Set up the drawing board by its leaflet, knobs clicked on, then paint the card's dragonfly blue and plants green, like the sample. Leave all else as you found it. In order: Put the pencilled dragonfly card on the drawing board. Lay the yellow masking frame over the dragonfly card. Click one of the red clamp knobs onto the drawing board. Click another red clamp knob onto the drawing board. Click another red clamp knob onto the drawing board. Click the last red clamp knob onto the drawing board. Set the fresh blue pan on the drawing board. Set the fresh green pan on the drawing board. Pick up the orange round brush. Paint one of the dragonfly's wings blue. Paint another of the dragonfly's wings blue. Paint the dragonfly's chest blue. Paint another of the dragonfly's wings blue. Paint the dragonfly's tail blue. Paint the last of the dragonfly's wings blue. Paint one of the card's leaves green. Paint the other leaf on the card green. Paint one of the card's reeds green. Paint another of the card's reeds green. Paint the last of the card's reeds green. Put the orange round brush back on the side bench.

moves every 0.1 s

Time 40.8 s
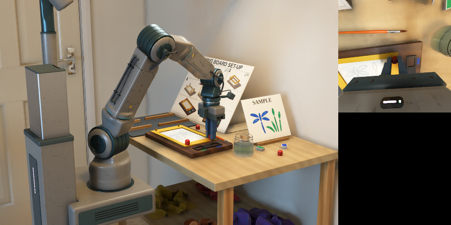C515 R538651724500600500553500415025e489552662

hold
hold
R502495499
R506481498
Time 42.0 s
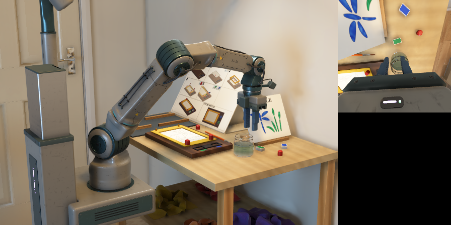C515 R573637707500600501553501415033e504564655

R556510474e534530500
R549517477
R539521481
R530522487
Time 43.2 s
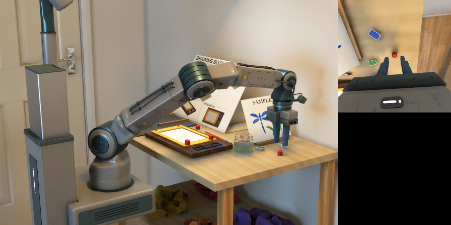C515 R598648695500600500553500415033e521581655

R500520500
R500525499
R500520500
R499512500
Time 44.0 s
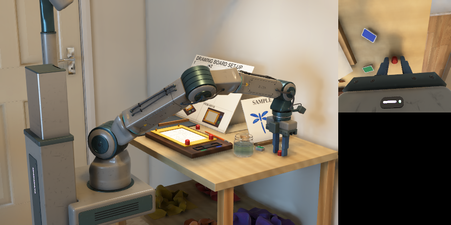C515 R598658695500600500553500415033e523584654

hold
hold
hold
R500497500
R498485501
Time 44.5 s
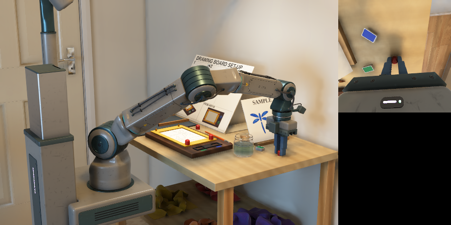C515 R598657695500600500553500415017e523583654

R495469502
R491457505
R484455508e483477506
R470463515e476471504
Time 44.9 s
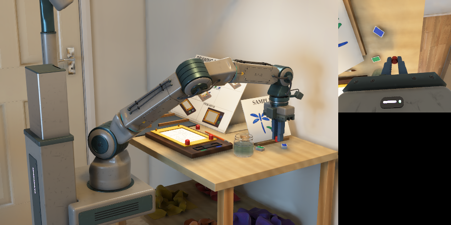C515 R595642697500600500553500415017e518577655

R455474523e470467502
R445487528e466467501
R442496530e465470503
R440500531e465472505
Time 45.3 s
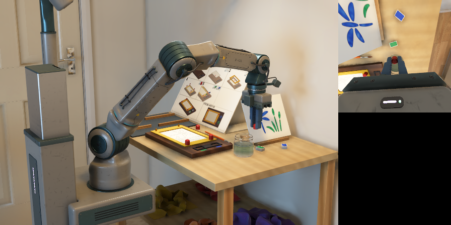C515 R574636707501600499553499415017e504563656

R439500531e465474508
R439500531e465475511
R439500531e464477513
R439500531e464479515
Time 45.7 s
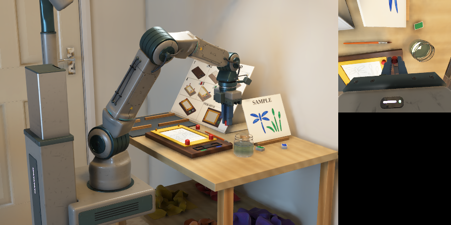C515 R553636718501600499553499415017e490553661

R439499531e463481517
R439499531e462482519
R439500531e461484521
R439500531
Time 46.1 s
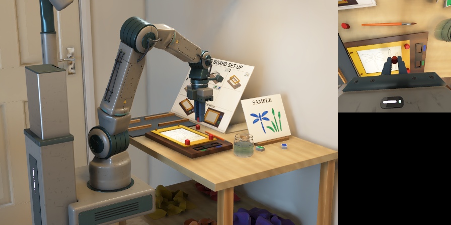C515 R525636732500600499552499415017e474545669

R440500532
R440502531e475494512
R442507530e485497508
R449513525
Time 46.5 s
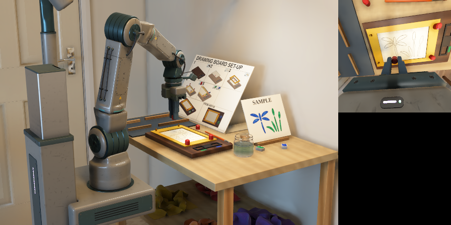C515 R501637745501600499552499415017e462542675

R457519522
R467521517
R476521513
R487513507
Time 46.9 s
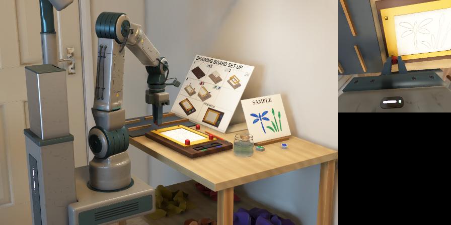C515 R487644752500600499553499415017e452542685

hold
hold
hold
R501503500
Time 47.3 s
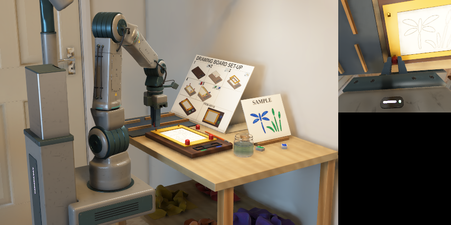C515 R485647753500600499552500415017e451542687

R502505500
R501506500
R500505500
R500504499
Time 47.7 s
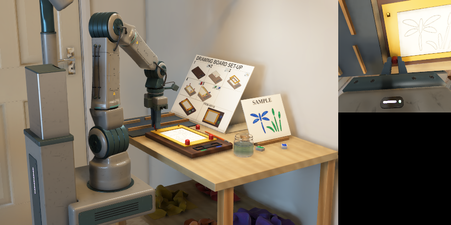C515 R486649753500600499553500415017e447542690

R500503500
hold
hold
hold
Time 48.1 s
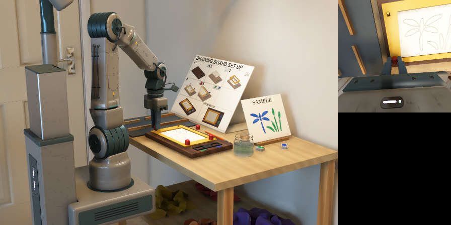C515 R486650753500600499553500415017e446542691

R500503499
R500507499
R500509499
R500509499
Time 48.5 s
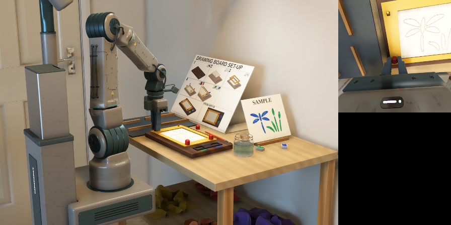C515 R485651753500600499552499415017e445542693

R500509499
R500508499
R500504499
R500499499e500500497
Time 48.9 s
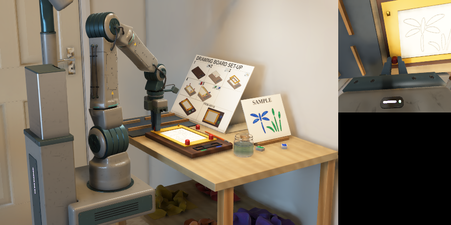C515 R486651753500600500553500415017e445542693

hold
R500498499
hold
hold
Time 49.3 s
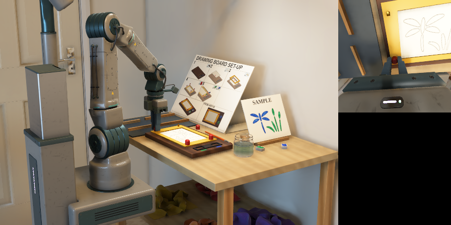C515 R485651753500600500553500415017e444542693

R500500500
hold
hold
hold
R500500500500500500517
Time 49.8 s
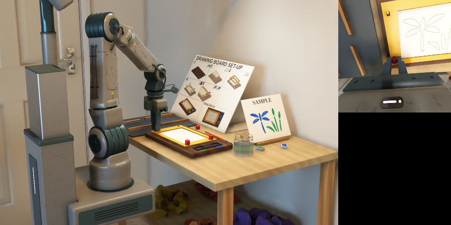C515 R485651753500600499553500415017e444542693

hold
hold
hold
R501499500
R506489499
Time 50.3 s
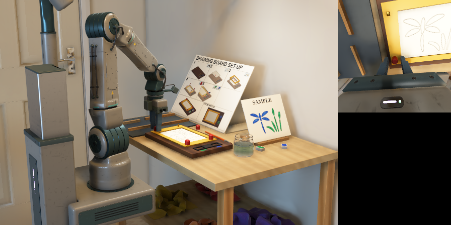C515 R485651753500600499553500415034e444542693

R515478498
R530474496
R544479495
R552488494e482508541
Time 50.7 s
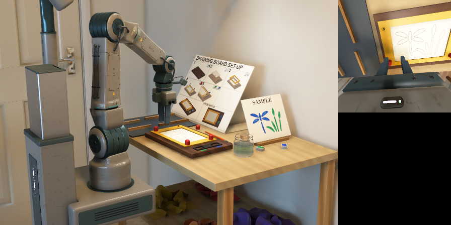C515 R496642751500600500553500415034e447542692

R554495494e490511549
R555500494e504514549
R558503493e517515547
R558507493501500499500e525517543
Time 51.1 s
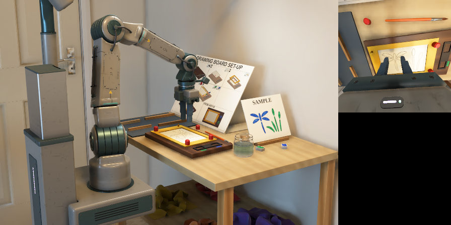C515 R519641749499600499553500415034e447548712

R553511493
R544514494
R534516496
R523513497
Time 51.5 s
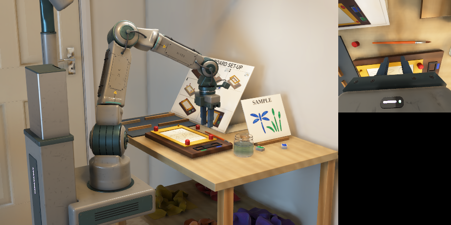C515 R537647747499600500553500415034e459554725

R511507499
hold
hold
hold
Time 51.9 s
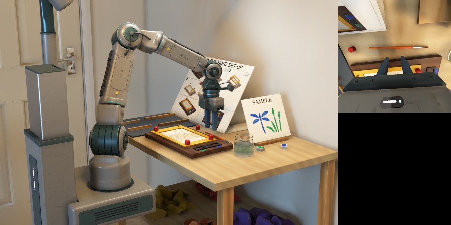C515 R540649746500600500553500415034e461556726

R500502501503500494500
R500505502508500487500
R500508504512500481500
R501509504514500478500
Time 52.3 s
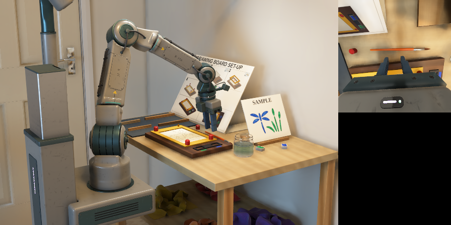C515 R540650747511599507553500415034e457551720

R501510504511500481500
R500509502508500487500
R501511502504500493500
R501512500e504502503
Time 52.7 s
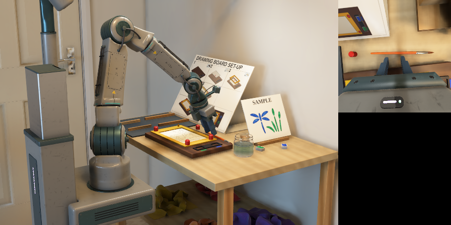C515 R541655748534591521553500415034e454548712

R500512499e504503507
R499511500
R500507499
R500504500
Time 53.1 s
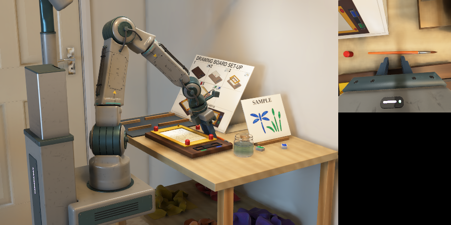C515 R541658748535591522553500415034e456548713

hold
hold
R500499500
R500496500
R500495500
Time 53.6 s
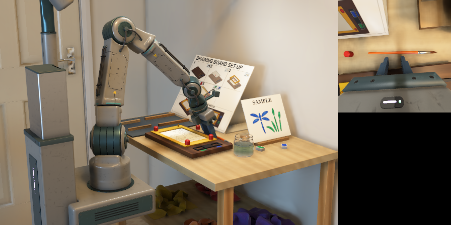C515 R541657748535591521553500415034e455548713

hold
R500499500
hold
R500500500500500500467
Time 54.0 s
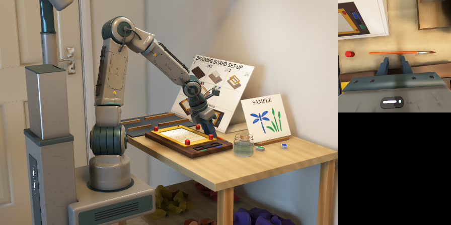C515 R541657748535591521553500415034e455548713

R500500500
hold
hold
R499498500
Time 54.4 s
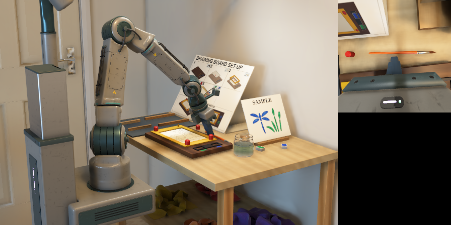C515 R541657748535591521553500415000e455548713

R495488503
R489476506
R479470512
R468471518e478491472
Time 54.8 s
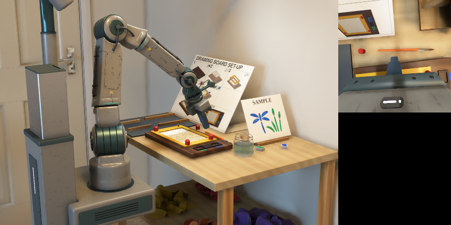C515 R535647752535591521553500415000e449546708

R458480525e483491468
R453489527e485494476
R453499527e480499492
R457503525e478502503
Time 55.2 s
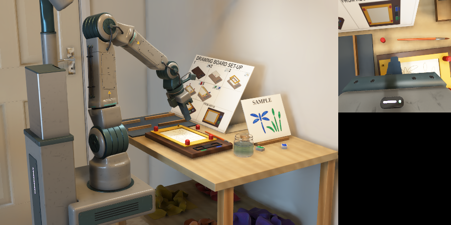C515 R516644762535591521553499415000e441544699

R466507519e480504507
R475508514e485504507
R486506508e492502505
Re498500502
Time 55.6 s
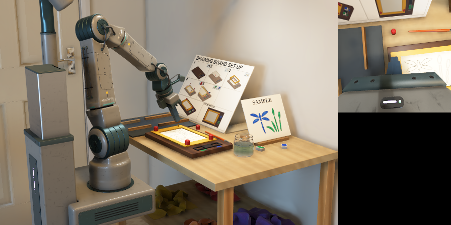C515 R507646768535591521553499415000e434545702

hold
hold
R509498505498500504533e506503512
R518496510495500508500e513507526
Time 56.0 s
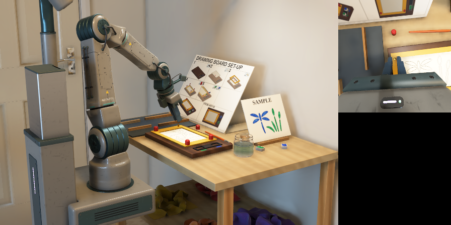C515 R510645769532593519553500415028e435546704

R525497514492500513500e517513542
R524498514490500516500e520519551
R526501515490499517500e527525556
R529505517490499517500
